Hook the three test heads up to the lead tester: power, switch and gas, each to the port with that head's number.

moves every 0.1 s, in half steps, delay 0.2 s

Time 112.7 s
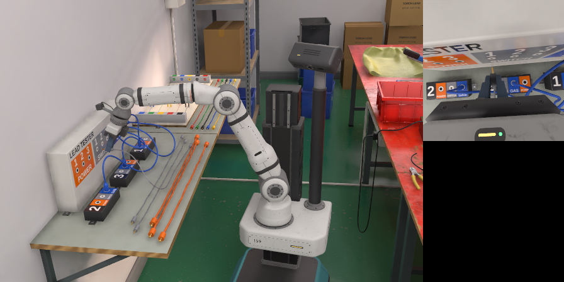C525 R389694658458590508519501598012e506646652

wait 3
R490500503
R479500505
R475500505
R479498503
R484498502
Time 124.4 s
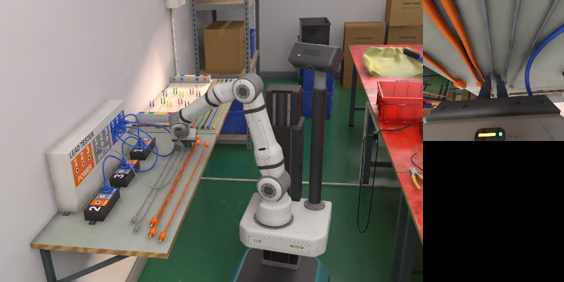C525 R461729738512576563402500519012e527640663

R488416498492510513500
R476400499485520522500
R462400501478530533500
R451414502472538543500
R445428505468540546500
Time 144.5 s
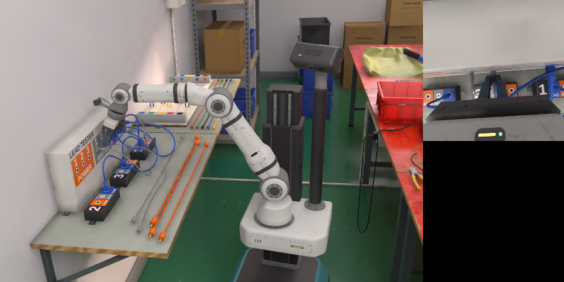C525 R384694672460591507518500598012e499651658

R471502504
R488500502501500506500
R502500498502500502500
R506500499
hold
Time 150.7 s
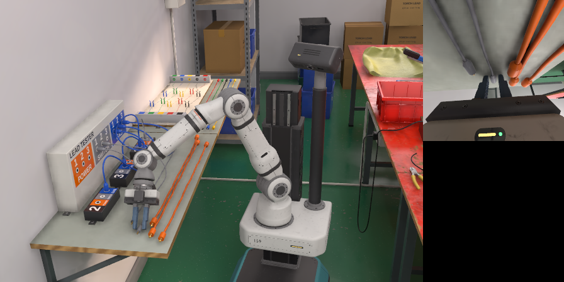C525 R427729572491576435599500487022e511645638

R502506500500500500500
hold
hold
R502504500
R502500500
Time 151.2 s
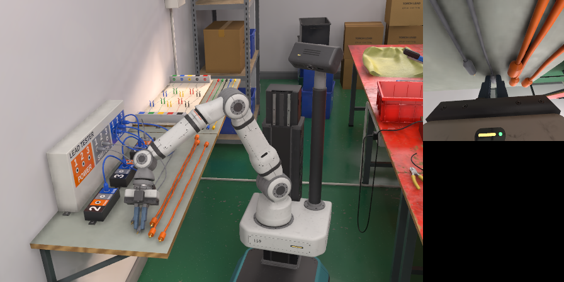C525 R427729572491576436599500486012e511645638

R502486500
R501464504
R501434508504496502500
R498404512511488509500
R492384515524478517500
R485376522535470527500
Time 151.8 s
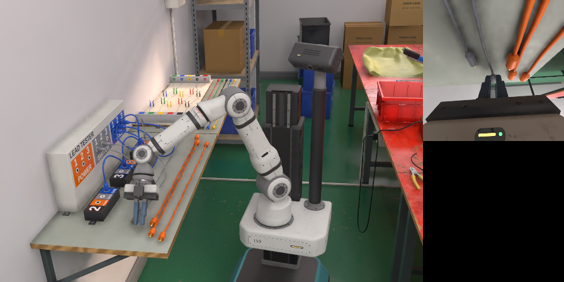C525 R427722572492577436599500487012e514644639

R474386531542464532500
R467400540546462534500
R458418545546462532500
R453434550546462532500
R449450554546460534500
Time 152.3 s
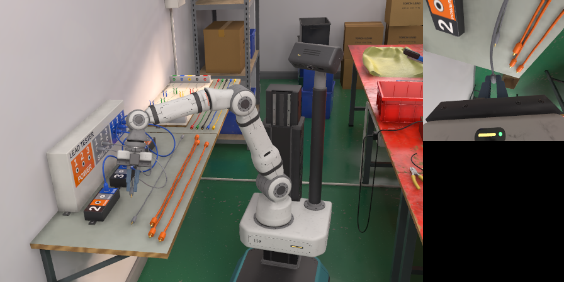C525 R423694579486590459596522517012e517643638

R448462556546460534500
R446470556546462534500
R446476556546462534500
R446482556546460534500
R446488558546460534500
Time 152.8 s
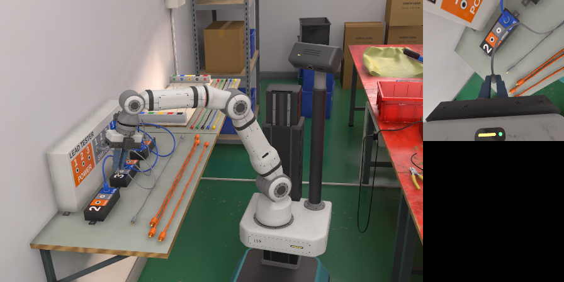C525 R410681593467594490574532559012e512645635

R444500559546462534500
R444518561546462534500
R446548556544462534500
R456580547542464534500
R468604532533470526500
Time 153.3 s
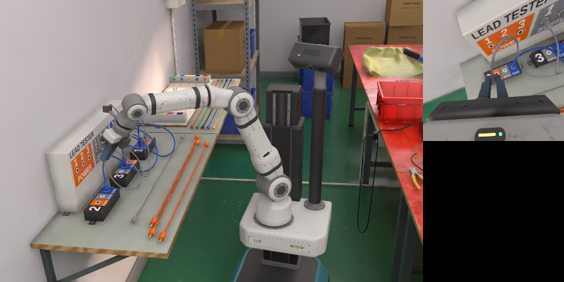C525 R396680608441580510540518590012e516643637

R482612516518482514500
R491600505
R496576501
R498548502
hold
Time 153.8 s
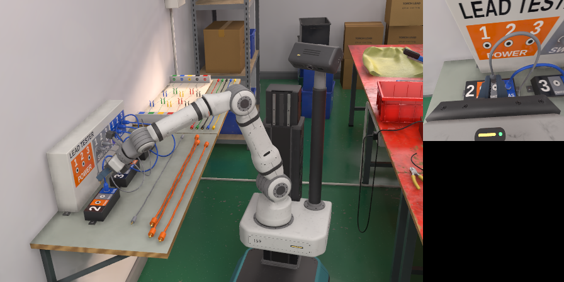C525 R388703615425564513518501598012e517643639

R502504500500500500500
hold
hold
hold
hold
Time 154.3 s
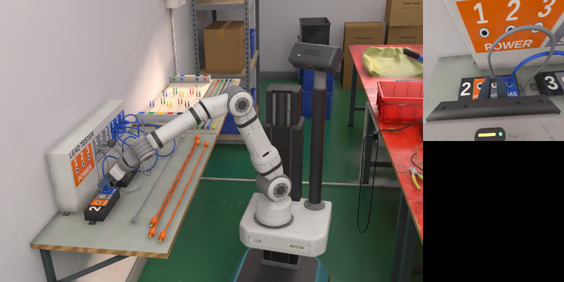C525 R388709615425565513518501598012e515644639

hold
R500508500
R500518500
R500522500
R500518500
R500514500
R500514500
R500514500
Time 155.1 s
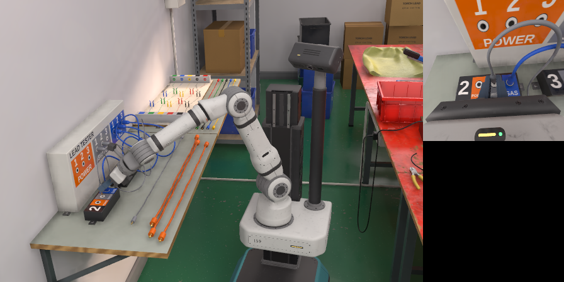C525 R388713615425565513518501598012e514644638

R500512500
hold
R500506500500500498500
hold
hold
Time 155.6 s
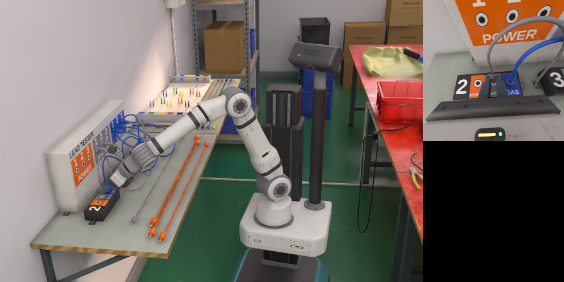C525 R388715615425564513518501598012e513644638

R500512500
R498524500499500496500
R498532500
R498536500499500494500
R498538500499500494500
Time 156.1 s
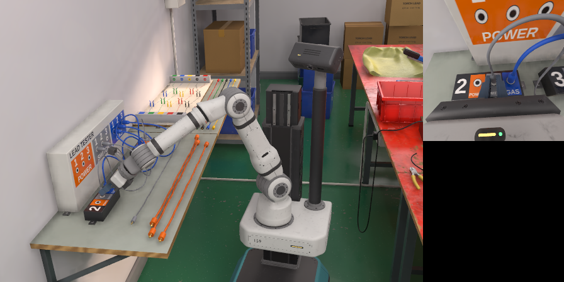C525 R388717615425565513518501598012e512645638

R498544500
R498544500499500490500
R498540500
R498518500501500492500
R498496500500500498500
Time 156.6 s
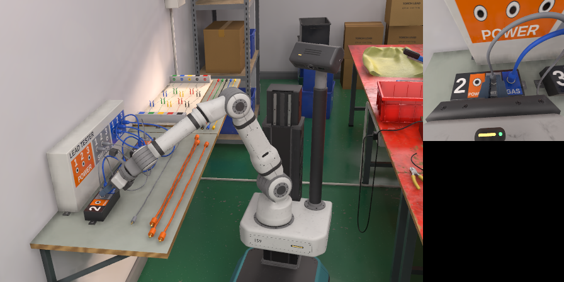C525 R388718615424564513518501598012e512645637

R500490500
R500490500500500500500
hold
R500490500
hold
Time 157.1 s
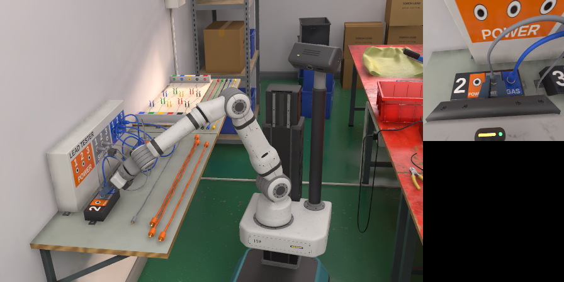C525 R388718615426565513518501598012e513645638

hold
R500500500500500500500
hold
hold
hold
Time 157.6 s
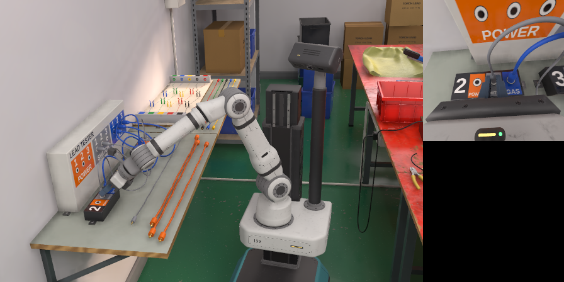C525 R388717615426566513518500598012e512645638

R500500500
hold
hold
hold
R500500500500500500510
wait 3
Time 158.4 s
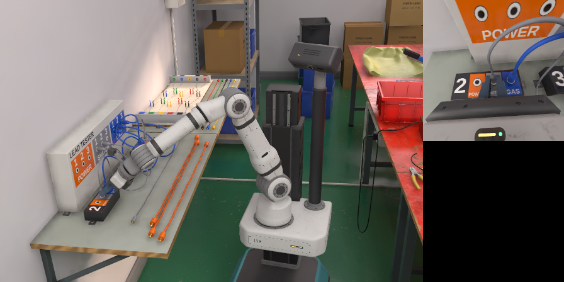C525 R388717615426565514518500598012e512645638

hold
R512488498500500502500
R529470494
R552452487502492500500
R566448476504478497500
R564456472505464491500
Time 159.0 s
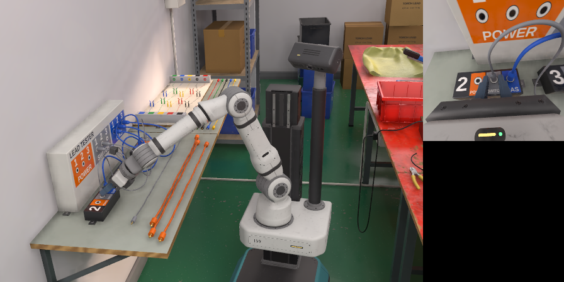C525 R390714614425565513518501598022e515643638

R550470472508454487500
R538482475510448485500
R531484476510444485500
R529486478510444485500
R527488475510440483500
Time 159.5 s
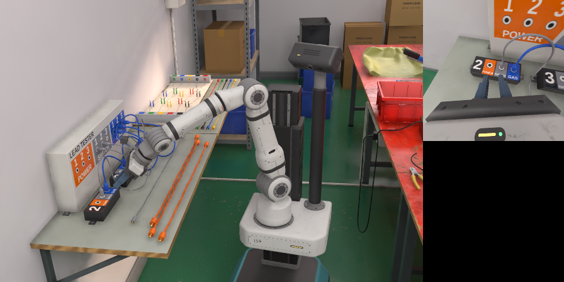C525 R403705609428569497491495600022e529639644

R530488470512434483500
R532490468510430483500
R533494466510428481500
R533500466512428481500
R535510464512430481500
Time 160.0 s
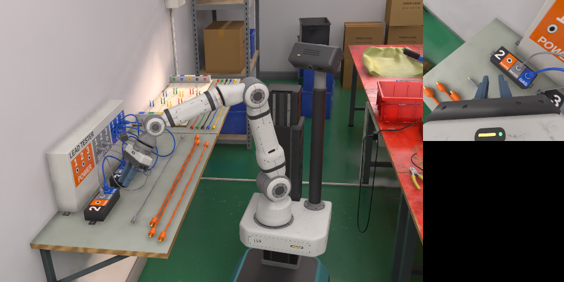C525 R412702601450581468437491577022e529639646

R534528468512434483500
R527552475510440485500
R518564484507456489500
R509562493
R504542499
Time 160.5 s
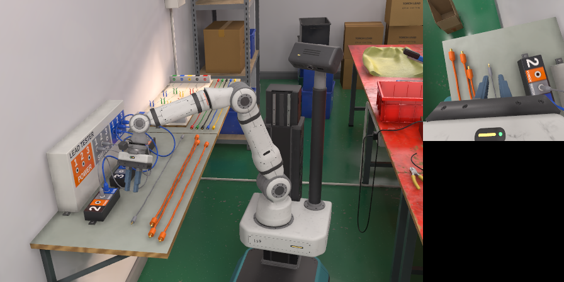C525 R420707593486590458404498527022e517642643

R500518500500500500500
hold
hold
hold
hold
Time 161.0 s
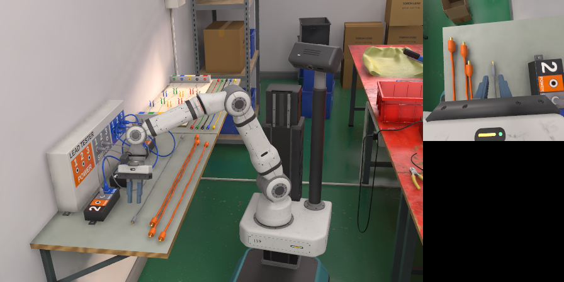C525 R421716592492591458402500518022e513644641

hold
R498514488
R495532475
R494554469
R495562475
R498554486
R499540494
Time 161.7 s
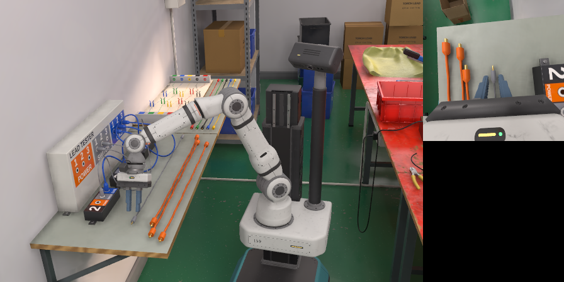C525 R420723588492591458402500518022e511645640

R500520500
hold
hold
R500506500500500500500
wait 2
R500506500500500500479
hold
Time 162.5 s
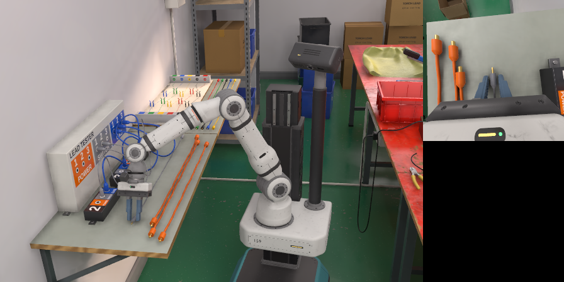C525 R420730586492590458402500519022e508646638

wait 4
R498504502
R498500500
R498486504
R501464508
R504432517500504500500
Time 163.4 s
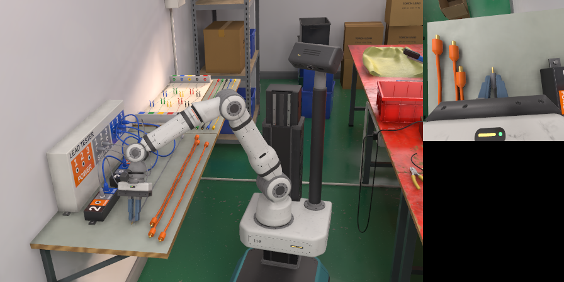C525 R420730586492590458402500518012e508646638

R507402523500512500500
R510384534500522500500
R512376546500532500500
R512382564500542500500
R512396582500548500500
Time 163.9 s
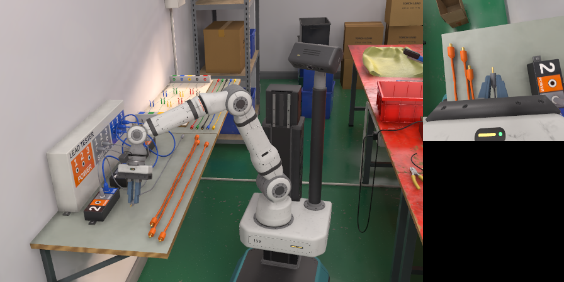C525 R421711591488590458404500526012e516643642

R511418600500552500500
R511440614500556500500
R508460622500560498500
R506470624500562498500
R500478625502562500500
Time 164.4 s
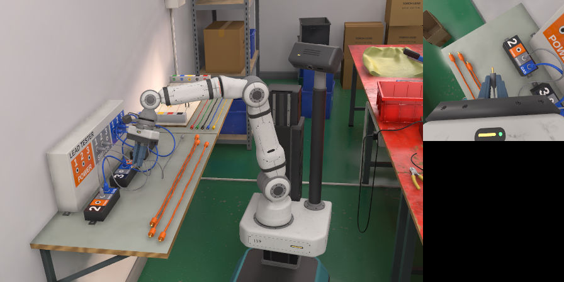C525 R425687613472590466423500564012e532638649

R494482624502562500500
R482484623502560498500
R468486621502558498500
R456492619502556500500
R443496614500552500500
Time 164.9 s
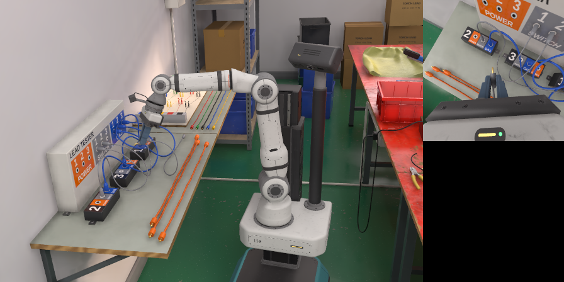C525 R424681645460590485467501594012e540637652

R428506608500548500500
R416518602502542500500
R414536588502530500500
R417554568502516500500
R430564545
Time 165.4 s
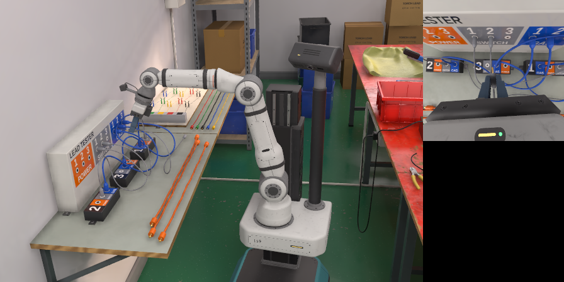C525 R409681673458591504511501599012e525640656

R449556524
R473538509500500502500
R488518500
hold
hold
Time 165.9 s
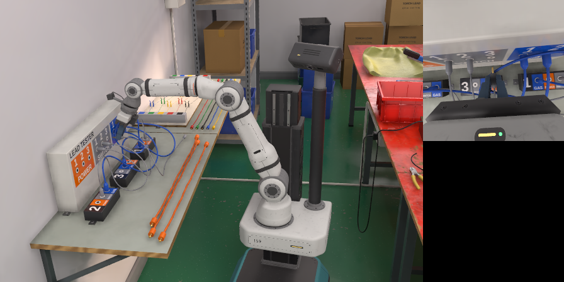C525 R394693684458590507518501598012e509645660

hold
R500500500
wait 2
R488500500
R478500501500500498500
R475500503
R481498504
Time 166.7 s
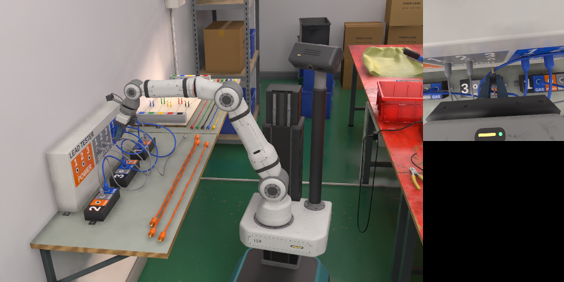C525 R392694684458590507518501598012e508646661

R485498504
R486500502
R488502502
R488500500
hold
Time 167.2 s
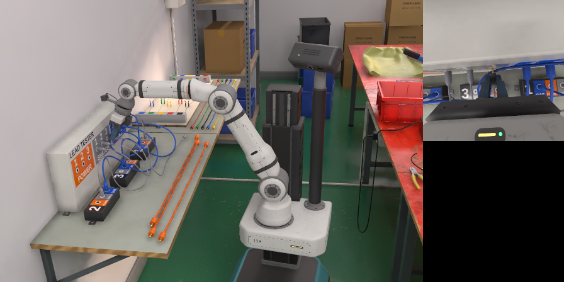C525 R388694685459591507518501598012e503649662

hold
R498500500500500502500
hold
hold
R490502503
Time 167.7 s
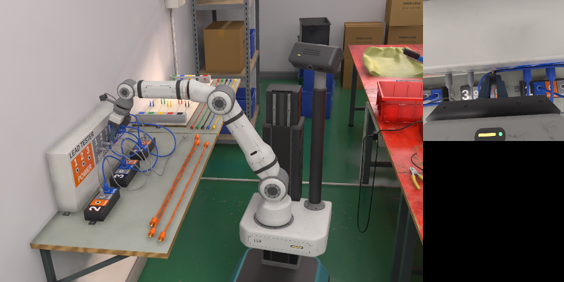C525 R387694685458591507519501598012e502649662

R483502504502500502500
R477502505501500504500
R473502505501500506500
R473502505
R473502505501500506500
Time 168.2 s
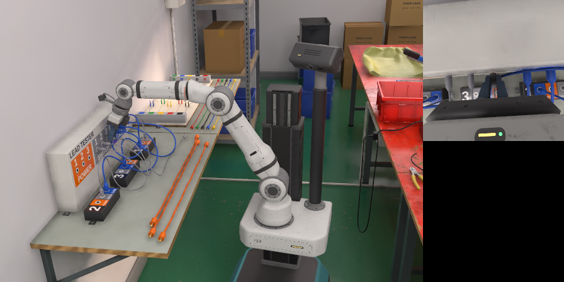C525 R386694685458591507518501598012e500650662

R471502506
R475502505
R488502502501500504500
R502500500500500502500
R504500499500500500500
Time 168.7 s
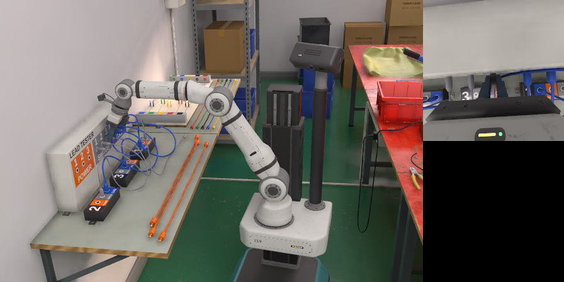C525 R385694685459591507518501598012e499651662

hold
hold
R500500500500500500500
hold
hold
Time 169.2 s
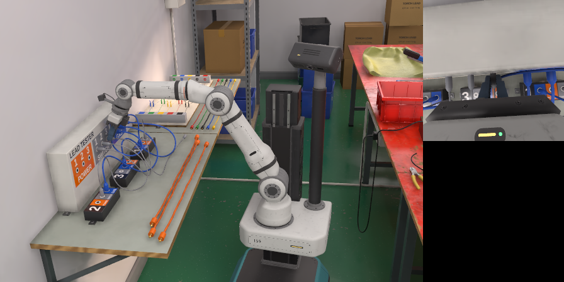C525 R385694685458591507518501598012e500650662

hold
R500500500500500500510
hold
hold
hold
R502498500
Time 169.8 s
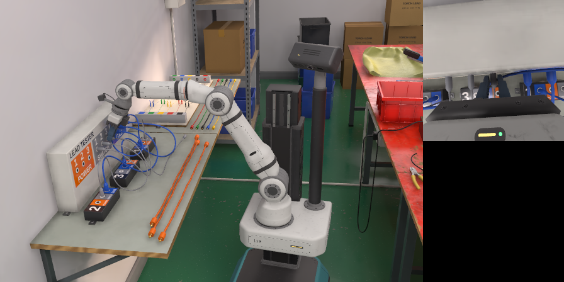C525 R385694685458591507518501598021e500650662

R510482499
R525460497
R545438510502496496500
R563430526505490491500
R577450556510478483500
R586484582517466474500
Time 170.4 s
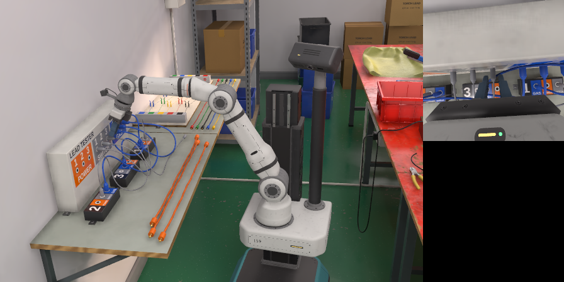C525 R390687685459591507517500598022e504648662

R588508598522456467500
R586514600525450461500
R583512595527448459500
R579512591527446459500
R576510586527446459500
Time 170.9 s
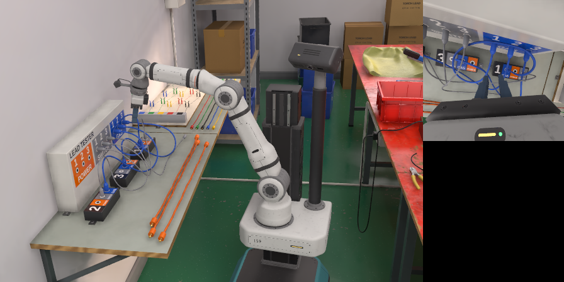C525 R411682705477597512485484598022e509646667

R574510586529446459500
R572514586529448459500
R574516584529448459500
R576524586527446459500
R577532589527446459500
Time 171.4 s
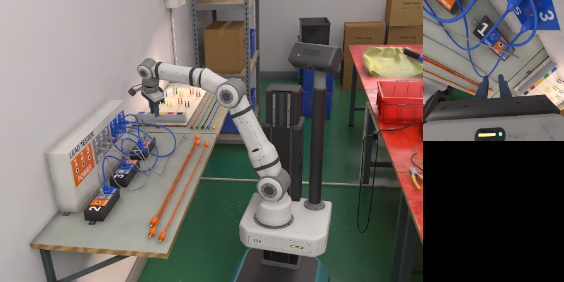C525 R430685727501595531437477574022e512646670

R575550588527448461500
R568572581527452465500
R551592561522460471500
R532604536515468478500
R514594516510482487500
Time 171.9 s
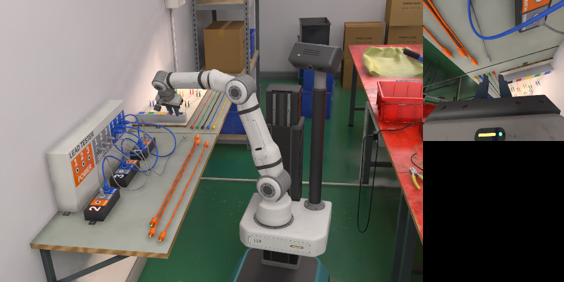C525 R449695749512582556406491533022e522642669

R505570505
R500538500
hold
hold
hold
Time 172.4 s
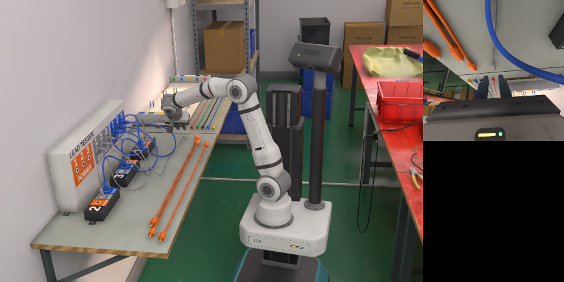C525 R454715754512576564402499519022e521642670

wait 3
R504512519
R505528539498502500500
R508550551
R508562547500504500500
R506558531
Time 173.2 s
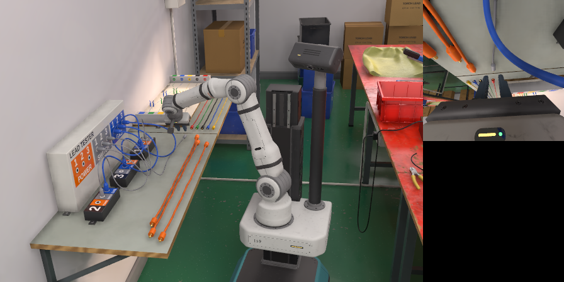C525 R454718758512577563402499520022e520643672

R502546512
R500524500
hold
hold
hold
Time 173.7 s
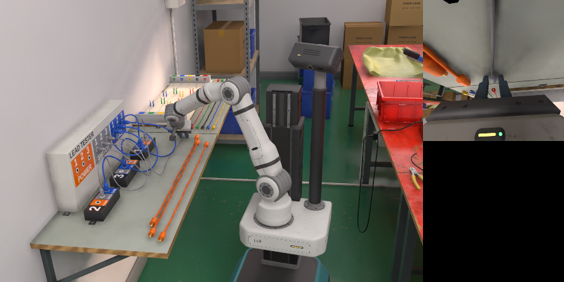C525 R455729765513576563402499521022e515646677

hold
R500506500498500500479
hold
hold
hold
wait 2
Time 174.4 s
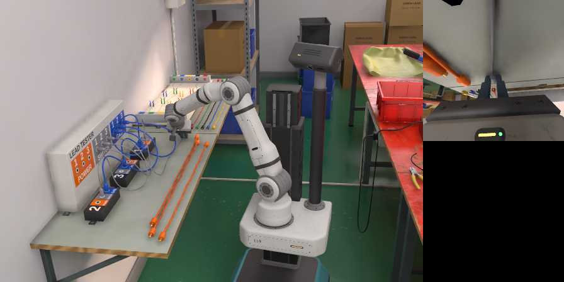C525 R455729765513576563402499521012e515646677

R500504500
R500500500500500500500
R499486496
R497464490
R494432481500502502500
R493402473495506507500
R489382462490512515500
R486374452485520522500
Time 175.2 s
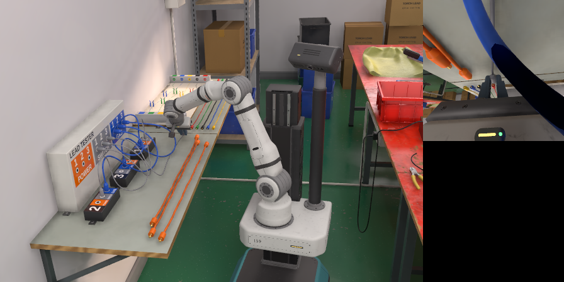C525 R455723763513577563402499522012e518645675

R478380437480524528500
R470390418478528533500
R464410401475530537500
R460432388473532539500
R457452382471534541500
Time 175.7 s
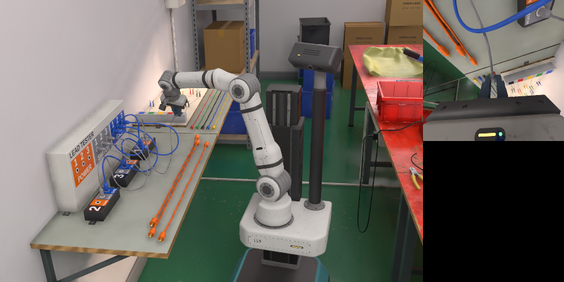C525 R450693749506586550409483539012e524641668

R455464377470538543500
R456470375468538544500
R456474375468538546500
R453476379468538546500
R449478382468540546500
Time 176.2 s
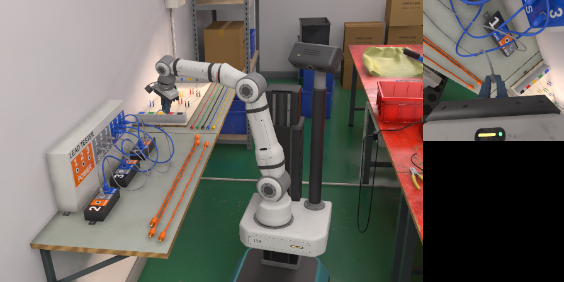C525 R440679719485594529435468569012e531639661

R440484385468540546500
R432488388468538546500
R423494395470536545500
R414500404470534543500
R409516412473532539500
